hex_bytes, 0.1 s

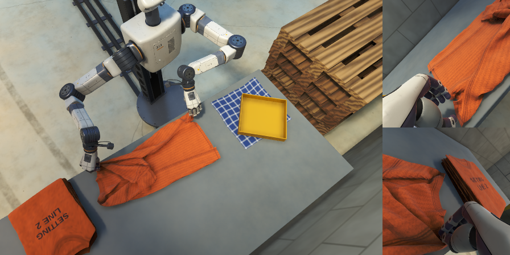R -458 1181 291, 0 100 0, -27 0 -96, 0, tips 14 45 123, 21 49 125, 1 50 127, -13 47 122, -27 49 110. L 11 1129 601, 0 100 0, -33 0 94, 32, tips 15 -23 124, 21 -70 125, 4 -71 125, -12 -71 122, -28 -73 109. Base. Camera 2006, 2 91 40, 100 -2 0

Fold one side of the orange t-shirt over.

800800800800800800FFF8008008008008008008008008008008008008008008008017FF831800800863C09800800800800800800800800800800800800800800800800800800
